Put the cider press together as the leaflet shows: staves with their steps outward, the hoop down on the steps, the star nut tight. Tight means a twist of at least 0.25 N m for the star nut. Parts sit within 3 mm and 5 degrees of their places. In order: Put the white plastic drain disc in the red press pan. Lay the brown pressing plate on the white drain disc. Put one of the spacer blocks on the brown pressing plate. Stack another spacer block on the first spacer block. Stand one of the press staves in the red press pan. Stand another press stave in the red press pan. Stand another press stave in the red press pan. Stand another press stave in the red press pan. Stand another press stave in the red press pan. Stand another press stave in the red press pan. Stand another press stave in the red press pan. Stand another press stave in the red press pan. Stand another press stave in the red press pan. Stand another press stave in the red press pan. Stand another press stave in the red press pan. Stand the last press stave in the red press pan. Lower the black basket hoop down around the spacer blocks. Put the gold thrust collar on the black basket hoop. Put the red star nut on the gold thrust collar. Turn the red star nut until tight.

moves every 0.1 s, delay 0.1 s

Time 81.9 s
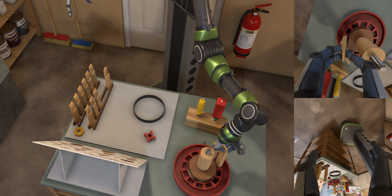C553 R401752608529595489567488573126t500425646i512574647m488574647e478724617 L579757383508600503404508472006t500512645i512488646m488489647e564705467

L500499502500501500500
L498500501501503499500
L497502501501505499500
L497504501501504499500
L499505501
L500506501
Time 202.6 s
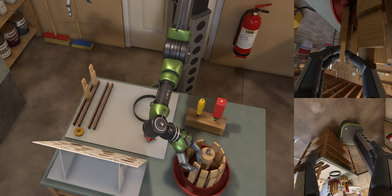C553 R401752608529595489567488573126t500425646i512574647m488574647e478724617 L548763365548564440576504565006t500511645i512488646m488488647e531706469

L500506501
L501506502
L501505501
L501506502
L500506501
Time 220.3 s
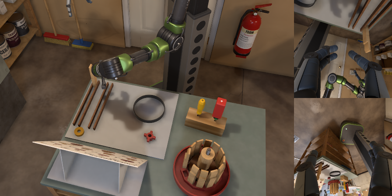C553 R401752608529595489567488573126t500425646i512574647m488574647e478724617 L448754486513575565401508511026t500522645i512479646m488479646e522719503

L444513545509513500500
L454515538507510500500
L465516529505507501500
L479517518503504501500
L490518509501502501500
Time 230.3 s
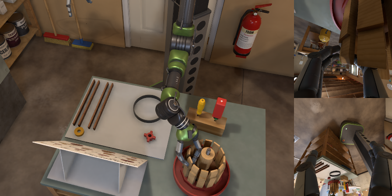C553 R401752608529595489567488573126t500425646i512574647m488574647e478724617 L544768373510567426598506519013t500515645i512484646m488485646e540720495

Lt500503500
R501499501 L501498500t500503500
R497491499500499502500 L502490501
R492481497500499504500 L501479501
R485469495501497509500 L498472505501502500500
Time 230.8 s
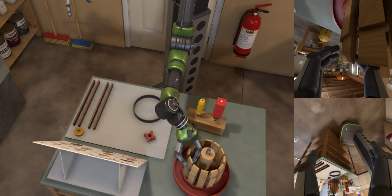C553 R400750608528595489567489574126t500425646i512574647m488574647e477724617 L544765373510567426598506520017t500517644i512483646m488484646e540720495

R479461493502496514500 L493471510502504500500
R479461492502495515500 L483473523503507500500m500499500
R481466493501496513500 L473474534503510499500i500499500m500498500
R487477496500497508500 L464475547504513499500
L458477555504516498500t500501501
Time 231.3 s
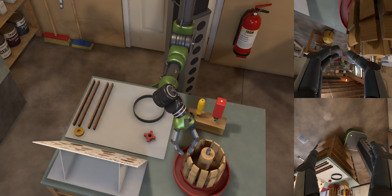C553 R391735604510599492563499578126t500425646i512574647m488574647e471723617 L534753386502570429600505507019t500519645i512483646m488482647e541722504

L454480561505518498500i500499501
R500499501 L453483563506521498500
L453486563506523497500i500499500
L454489563506525497500
L454491563506526496500
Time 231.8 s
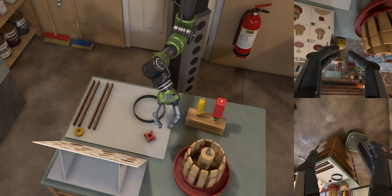C553 R391735605510599492563500578126t500425646i512574647m488574647e471723617 L515747410486575436598501480021t500520646i512482646m488482647e546724523

L455492564507527496500
L455493564507529495500
L456494564507530495500
L457496563506531495500
L457497563506531494500
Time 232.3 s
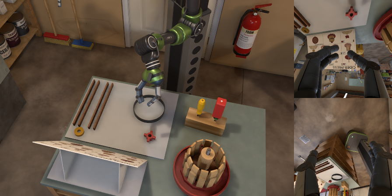C553 R390735605510599492563500578126t500425646i512574647m488574647e471723617 L493744440468583455579497439021t500520646i512482646m488482647e556723533

L458497563505532494500
L459497563505533493500
L459497563505533493500
L460497563504533493500
L460497564504533493500
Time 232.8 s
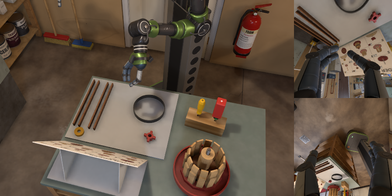C553 R390735605510599492563500578126t500425646i512574647m488574647e470723617 L476743467461589477542495410021t500520646i512482646m488482647e563722531

L460497564503533492500
L460496564503533492500
L460496565503534492500
L460495566502534492500
L461494567501534492500
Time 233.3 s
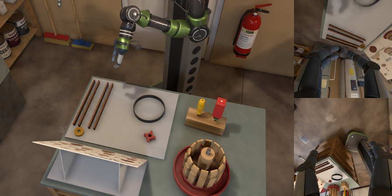C553 R390735605510599492563500578126t500425646i512574647m488574647e470723617 L459741494467594497495495400021t500520646i512482646m488482647e558723524

L461494568501533492500
L462493569500533493500
L462493570500532493500
L463493571499532493500
L463494572499531493500
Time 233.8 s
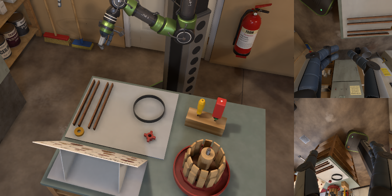C553 R390735605510599492563500578126t500425646i512574647m488574647e471723617 L444739521478597508454497411021t500520646i512482646m488482647e541724522

L465494573499530494500
L466494574499528495500
L468494575498527496500
L470494571498523496500
L472494565499519497500
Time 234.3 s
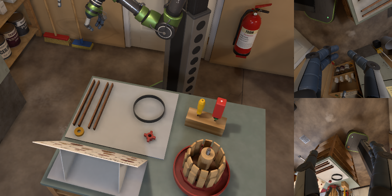C553 R390735605510599492563500578126t500425646i512574647m488574647e471723617 L429737554492599511421500439021t500520646i512482646m488482647e522721530

L476494553499514498500
R502499499 L480494542500510499500
L487495527500506500500
hold
hold
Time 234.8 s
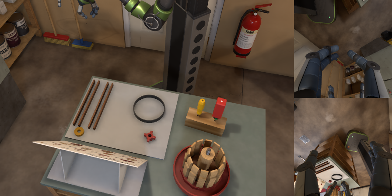C553 R390735605510599492563500578126t500425646i512574647m488574647e471723617 L422735568495599510414501449021t500520646i512482646m488482647e511716538

hold
hold
hold
B500500502
B498502511
B495506525
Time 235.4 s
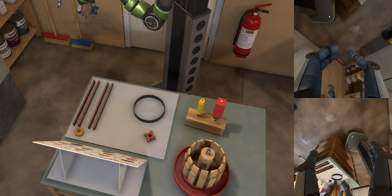C553 R390735604510599492563500578126t500425646i512574647m488574647e471723616 L422735568494599511414501448021t500520646i512482646m488482647e512716538

B492509539
B490511551
B488513561
B486515569
B485515573
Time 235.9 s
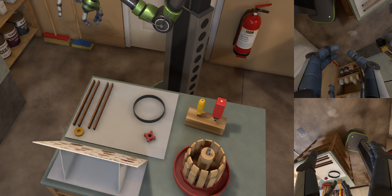C553 R397735572511599494545500589126t500425646i512574647m488574647e473723601 L436735543492599509427501432021t500520646i512482646m488482647e529716532

B485515573
B486515571
B487514566
B489512558
B491510546
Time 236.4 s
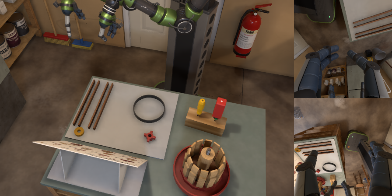C553 R412735539512599497523500597126t500425646i512574647m488574647e480723583 L456735520490599507444501417021t500520646i512482646m488482647e551716531

B494507533
B496504519
L499500501 B499502509
B501503512
B502507525
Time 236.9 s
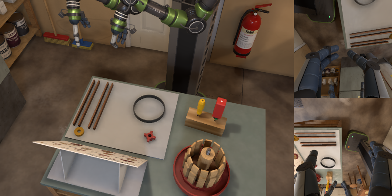C553 R420735527512599498514500599126t500425646i512574647m488574647e482723577 L465735512489599506452501412021t500520646i512482646m488482647e558716531

B502512540
R506498498500500501500 B502515553
B502518563
R504498500 B502520569
B502521572
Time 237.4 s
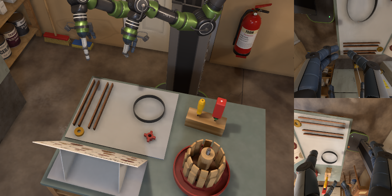C553 R438735498512599501496500600126t500425646i512574647m488574647e492723559 L485735492488599504469501405021t500520646i512482646m488482647e575716528

B502520573
B502519570
B502518564
B502515554
B502512543
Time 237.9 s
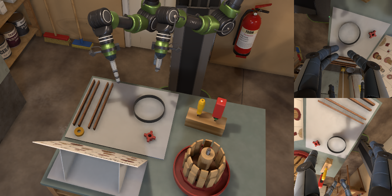C553 R470735466512599504471500596126t500425646i512574647m488574647e507723538 L518735472488599501494501400021t500520646i512482646m488482647e595716529

B502508530
B501504515
hold
hold
hold
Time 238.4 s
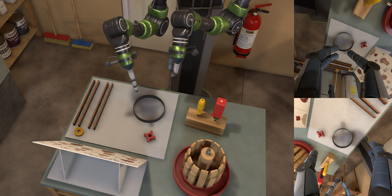C553 R481735458511599504464500593126t500425646i512574647m488574647e511723534 L528735468488599500502501400021t500520646i512482646m488482647e599716530

hold
hold
hold
R502501501 L502502501
R500507502e499507499 L500507502e499507499
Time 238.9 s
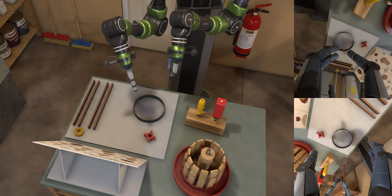C553 R481735458511599504464500593126t500425646i512574647m488574647e511723534 L529735467488599500502501400021t500520646i512482646m488482647e599716530

R500515502e499516499 L499515502e499515499
R500523502e499523499 L500522502e499523499
R501529501e501526501 L501528501e501526500
R501530501e501526501 L502530501e501527501
R502529501e501526501 L502530501e501527501
